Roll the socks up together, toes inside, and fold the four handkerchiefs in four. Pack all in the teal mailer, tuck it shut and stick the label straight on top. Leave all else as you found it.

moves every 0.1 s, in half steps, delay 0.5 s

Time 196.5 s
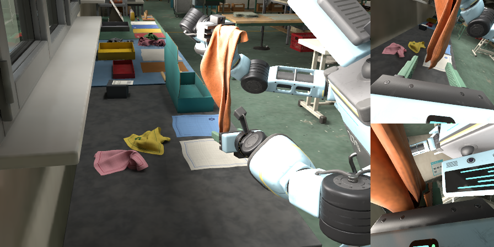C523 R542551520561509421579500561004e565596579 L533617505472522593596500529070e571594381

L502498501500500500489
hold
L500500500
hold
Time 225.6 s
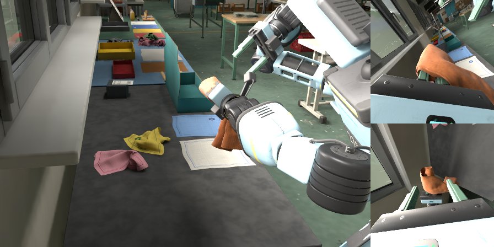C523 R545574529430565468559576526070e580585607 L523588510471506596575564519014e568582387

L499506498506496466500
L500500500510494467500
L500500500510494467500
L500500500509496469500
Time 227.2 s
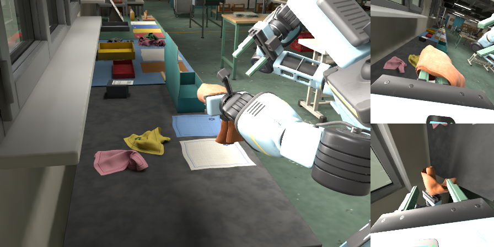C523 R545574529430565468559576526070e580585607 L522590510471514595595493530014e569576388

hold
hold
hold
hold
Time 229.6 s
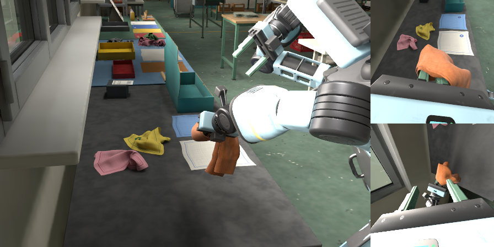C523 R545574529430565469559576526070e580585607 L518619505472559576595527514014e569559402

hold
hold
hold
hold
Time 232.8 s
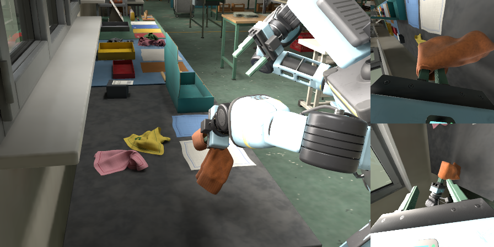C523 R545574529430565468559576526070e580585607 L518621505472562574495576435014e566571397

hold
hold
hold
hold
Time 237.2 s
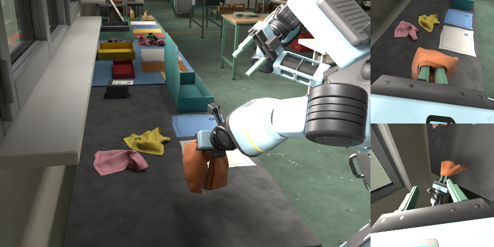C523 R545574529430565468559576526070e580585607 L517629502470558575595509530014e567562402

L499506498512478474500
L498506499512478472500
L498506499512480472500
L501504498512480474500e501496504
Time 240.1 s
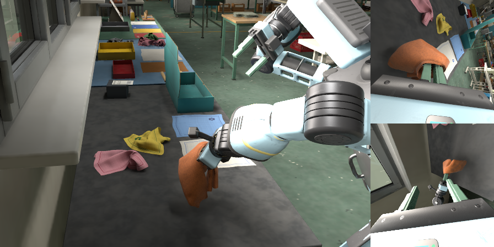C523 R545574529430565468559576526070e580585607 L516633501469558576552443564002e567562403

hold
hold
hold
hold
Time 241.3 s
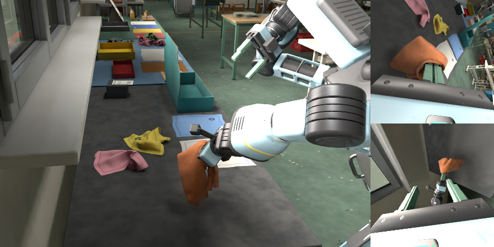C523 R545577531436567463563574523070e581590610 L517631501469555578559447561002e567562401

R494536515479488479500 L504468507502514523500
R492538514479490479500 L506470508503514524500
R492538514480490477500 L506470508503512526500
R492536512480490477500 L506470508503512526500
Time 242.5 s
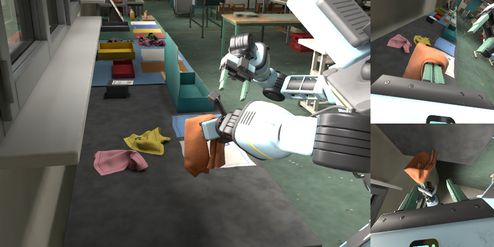C523 R541602541483557420589543512070e597621621 L520610506470534589593490535002e569569391

R481530501479490479500 L505470506503508526500
R479530500481488480500 L507470506503508526500
R477530500481490480500 L507470506503508526500
R476530497480490477500 L507470506503506526500
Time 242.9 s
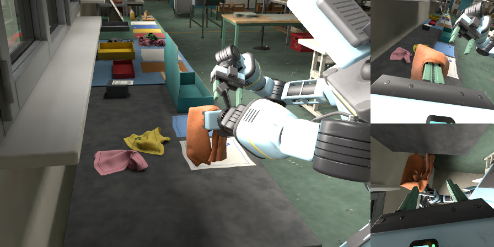C523 R538608542496547412594532513070e596627618 L521604508471528592596505529002e569572390

R476530497480490477500 L505470506503506526500
R474528495479490479500 L504470507505506526500
R473528494481490480500 L505468506505506526500
R474526495483490480500 L505472506503504524500
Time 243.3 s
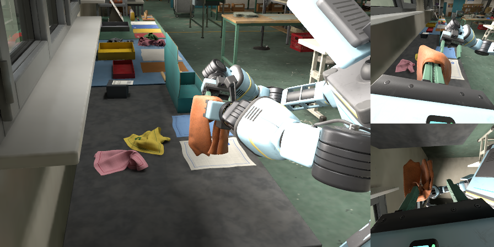C523 R534615543510532406597520517070e594632613 L523597509472520594594523523002e569575388

R484514497489494488500 L505482504502502515500
hold
hold
hold
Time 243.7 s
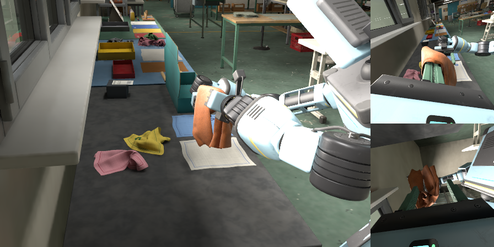C523 R528621543521514403597507522070e589637605 L524591511473513595589541520002e569579388

hold
hold
hold
hold
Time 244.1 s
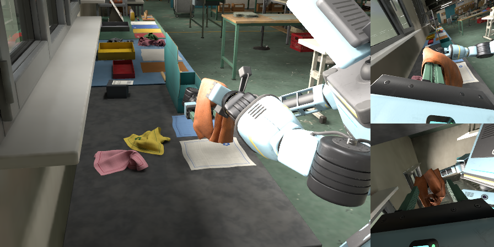C523 R524624542526504404596500526070e585637599 L525587511474508596584551519002e568580387

hold
hold
hold
hold
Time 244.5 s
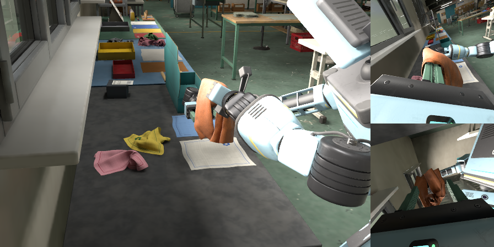C523 R524624542526504404597500526070e585637599 L525587511474508596584551519002e568580387

R510498486498512499496
R522496473498522499493e553534534
R528496469498526499500e562534539
R528494469496528501496
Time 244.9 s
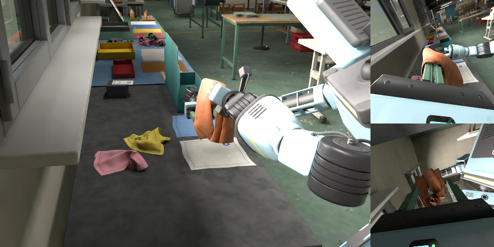C523 R524624542526504404597500526070e585637599 L525587511474508596584551519002e568580387

R528496469496528501500 L498500499
R527496470498526499497
R527494470498526499500
R525494470496524501500
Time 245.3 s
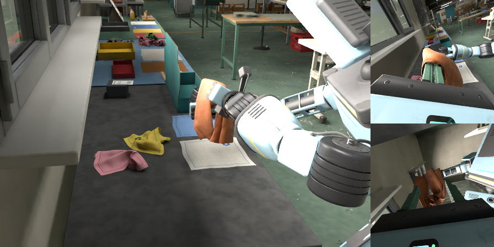C523 R528623537513503401599500513063e594643604 L525587512474508596584551519002e568580387

R513496468498516501500
R500498465
R494500463
R494500463
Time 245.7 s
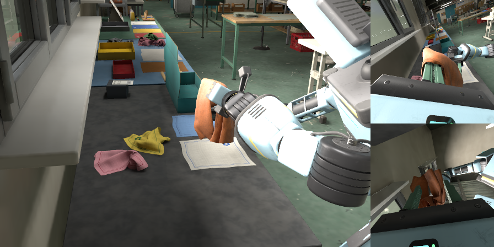C523 R534623531496502400600500496056e603647609 L525587511474508596584551519002e568580387

R496500463
R496500463
R496500463
R494500463
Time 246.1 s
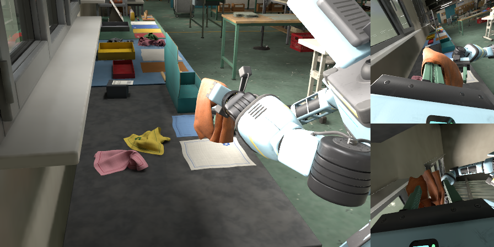C523 R536622522486500401599500486056e607650609 L525587511474508596584551519002e568580387

R496500463
R495500467
R497500480
hold
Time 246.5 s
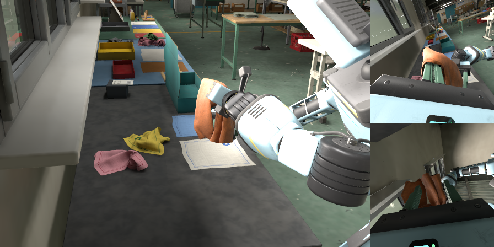C523 R535622515486500401599500486056e603651605 L525587511474508596584551519002e568580387

R500500500
hold
hold
hold
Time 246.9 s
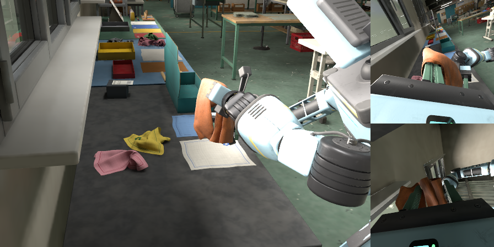C523 R534622508486500401599500486056e600651602 L525587511474508596584551519002e568580387

R500500500500500500489
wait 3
R500500500500500500488
hold
hold
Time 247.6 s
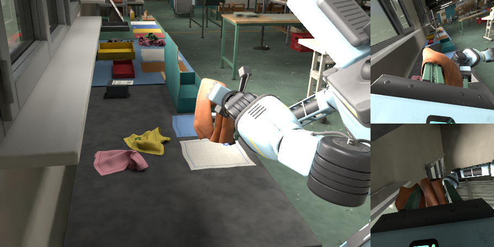C523 R534622508486500401599500486046e600651602 L525587511474508596584551519002e568580387

hold
R500500500500500500489
hold
hold
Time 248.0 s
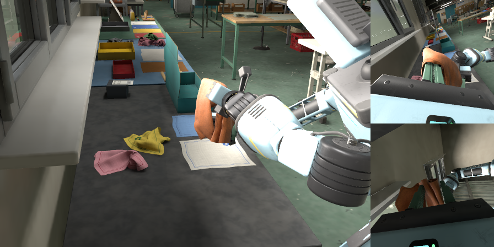C523 R534622508486500401599500486033e600651602 L525587511474508596584551519002e568580387

hold
R500500500500500500489
hold
hold
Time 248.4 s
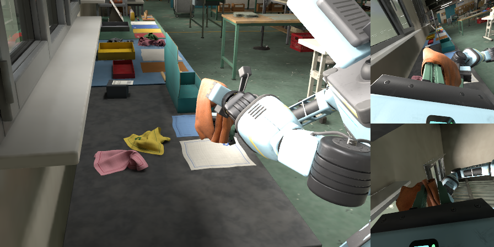C523 R534622508486500401599500486022e600651602 L525587511474508596584551519002e568580387

hold
R500500500500500500489
hold
hold
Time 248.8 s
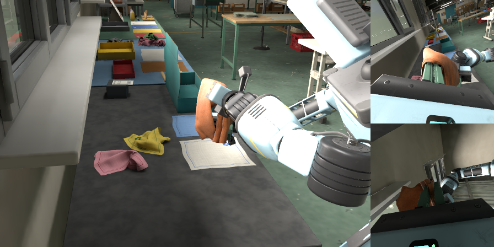C523 R534622508486500401599500486011e600651602 L525587511474508596584551519002e568580387

hold
hold
hold
hold
hold
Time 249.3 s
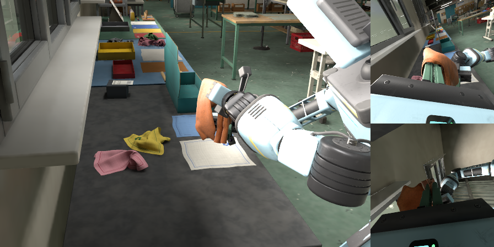C523 R534622508486500401599500486004e600651602 L525587511474508596584551519002e568580387

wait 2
R512498503500498500500 L502502501496502515500
R521496506500496500500 L502506501491504531500
R524494509500494500500 L502506501489504536500
R522492509500494500500 L500506500489502536500
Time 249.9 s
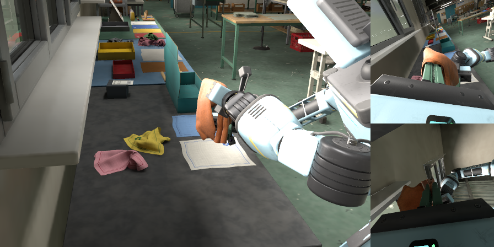C523 R534622508486500401599500486004e600651602 L525587511474508596584551519002e568580387

R523490507500494500500 L500506500490502535500
R523490507 L502506501490504535500
R522490509500496500500 L502506501490504535500
R521490508500494500500 L502506501492502535500
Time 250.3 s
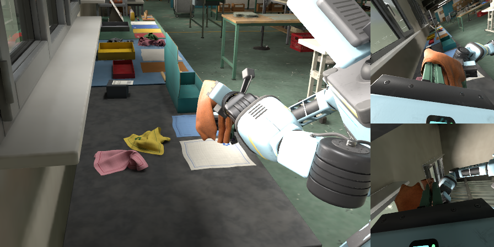C523 R537622509488500401599500488004e601651603 L525588512474509596576563515002e568581387

R521488506500494500500 L502508501491502537500
R521486506502494501500 L502508499489504536500
R519488508502494501500 L501506498490504535500
R519486508500494500500 L500506500490504535500
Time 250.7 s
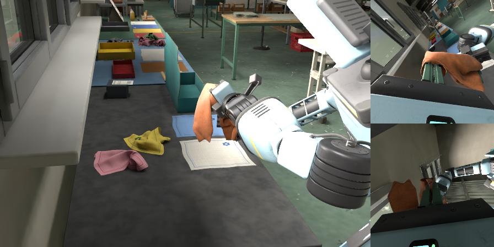C523 R542619511492500400600500492004e604650606 L525589512474509596554584507002e568581387

R519486508 L501506502490504535500
R517486507500496500500 L502506501490502535500
R517484507500494500500 L502506501490502535500
R517484505500494500500 L500504500489504536500
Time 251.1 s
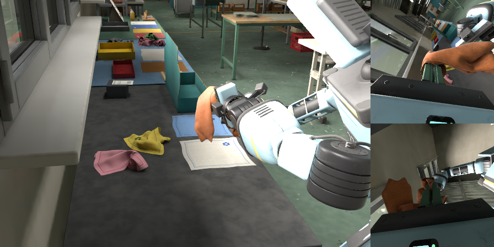C523 R546617512496501400600500496004e605649608 L525590511474509596533594500002e568582387

R517484505502494501500 L500506500489504536500
R515484506 L501508498490504535500
R515482506500496500500 L502506501490504535500
R515482506500494500500 L500506500490502535500
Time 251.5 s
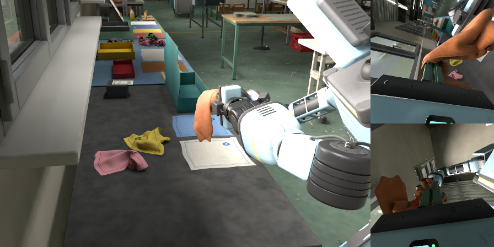C523 R550614514499501400600500499004e605648610 L526592512473509596507599492002e568582387

R513482506500494500500 L502504501490504535500
R513482506500494500500e498498501 L502506501490504535500e501484502
R511480505500494500500e496488507 L501508498490504535500
R511480505 L502504501489504536500e506468508
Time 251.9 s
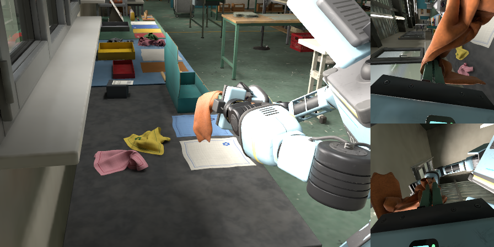C523 R554611515502502400600500502004e605646611 L526593511474510596480597484002e568582387

R511480505500496500500 L500508500490504535500
R513480506500494500500 L502506501490504535500
R511480505502494501500 L500508500490502535500e503472511
R510480503500494500500 L502504501489502536500e505466512
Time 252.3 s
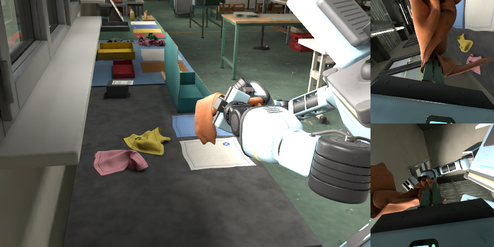C523 R557606516507502400600500507004e604644613 L526594512473510596452585478002e568578388

R509478505500494500500 L502504501489504536500e504476509
R507480504 L502506501490504535500
R507480504499496502500 L500508500490504535500
R507478504499494502500 L502506501490504535500
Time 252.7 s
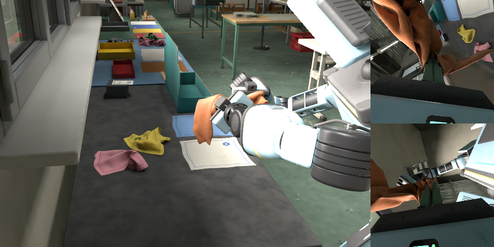C523 R559602518510503401599500510004e603642614 L526596512473510596431567473002e569573390

R507478504500494500500 L500506500490504535500e502484509
R507478504500494500500 L502506501489504536500
R505478504500496500500 L502506501489504536500
R505478504502496501500 L502506501490504535500e498506499
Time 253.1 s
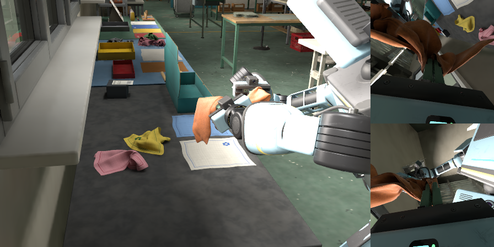C523 R561597519514503401599501514004e601640614 L527597512473511596415544471002e570569391

R503478503502494501500 L501506498490504535500
R503478503500494500500 L501508498490504535500e499506498
R503478503500494500500 L502506501490504535500e498506499
R503478503 L502506501490504535500
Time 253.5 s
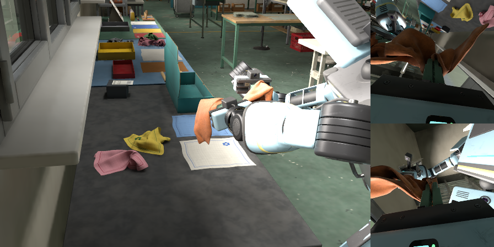C523 R562593519517503402599501517004e600638614 L527599512473511596407520471002e570566393

R503478503500496500500 L500506500489504536500
R501478502500496500500 L502506501490504533500e498504499
R501486502500496500500 L500504500494502519500
hold
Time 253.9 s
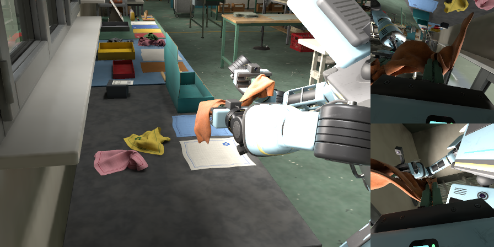C523 R563588520521504402598501521004e597635613 L527600512472511595404493473002e570567393

L500500500499500502500
R500500500
hold
hold
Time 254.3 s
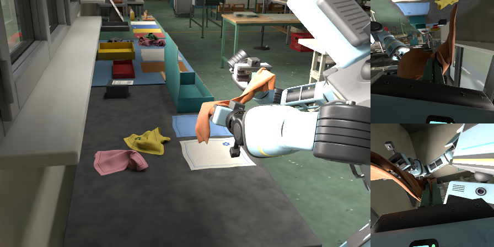C523 R564584521524504403597501524004e594632612 L527601512472511595408468477002e569567393

R500492500500498500500 L502502501496502515500
R499482502500496500500 L502504501491504531500e500500500
R499478502500494500500 L502506501490504535500e499506498
R499478502 L501508498490504535500
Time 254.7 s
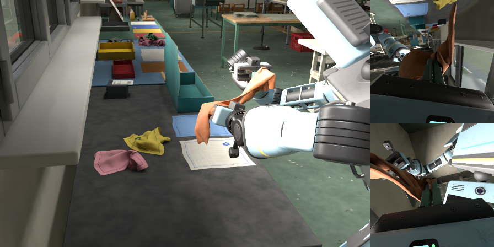C523 R564584521524504403597501524004e593632612 L527601512472511595408467477002e569567393

R499478502502496501500 L500506500490504535500e499504498
R499478502502494501500 L502506501488504534500
R498478501500494500500 L500506500488504534500e500500500
R498480501500496500500 L502506501489504536500e497512497
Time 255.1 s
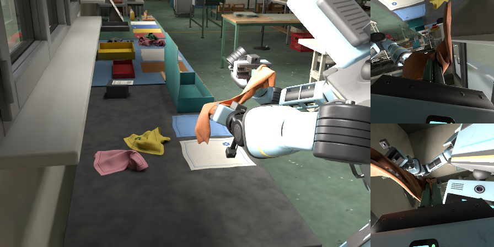C523 R564581521526504403597501526004e592631612 L528602512472511595414453480002e569567393

R498480501500496500500 L500508500489504536500
R496480501500494500500 L502504501490506535500
R496480501500494500500 L502506501490506535500e499498502
R496480501500494500500 L500506500490504535500e499498502
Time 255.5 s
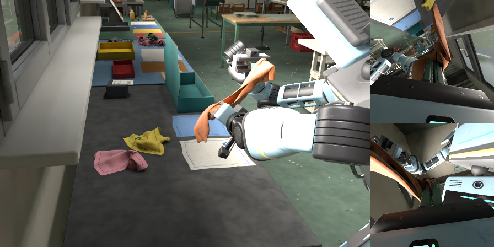C523 R563576522530505405595501530004e588627610 L528603512472512595431429489002e569567393

R494480500 L502508499490504535500e499498502
R494480500500496500500 L502506501489504536500e498506499
R494482500502494501500 L502506501489504536500
R494482500502494501500 L500506500488504534500e499500502
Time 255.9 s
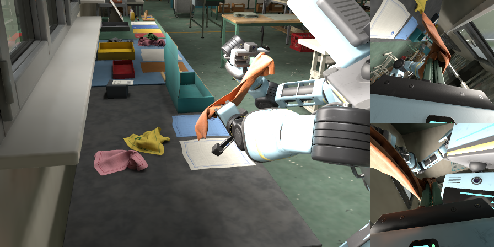C523 R562571522533505406594501533004e585624608 L528605512472512595452412497002e569568394

R494480500500496500500 L500504500488504534500e500500500
R492482500500496500500 L500506500490504535500
R492482500500494500500 L502506501490506535500e498504499
R490484499 L502506501490506535500e498504499
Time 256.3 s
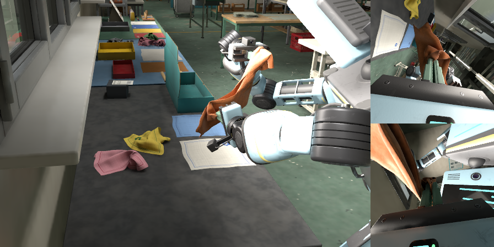C523 R561568522536506407593501536004e583622606 L528606512472512595474403504002e568568394

R490484499500496500500 L501508498490504535500e500500500
R490484499500494500500 L502508501489504536500e498504499
R490484497502494501500 L502506501487504536500e499506498
R488486497502496501500 L500506500488504534500e499506498
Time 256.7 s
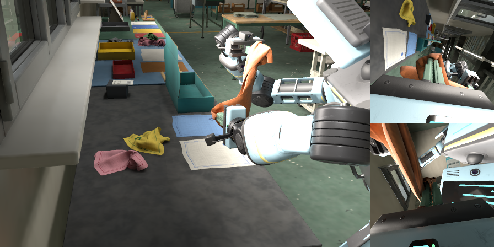C523 R559564522539506408592501539004e579618603 L529607512472512595500401513002e568568394

R488488499500496500500 L502508499490504535500
R488484499500496500500 L502504501490506535500
R488486499500494500500 L502506501488506534500
R486488498500494500500 L500506500488504534500e499500502
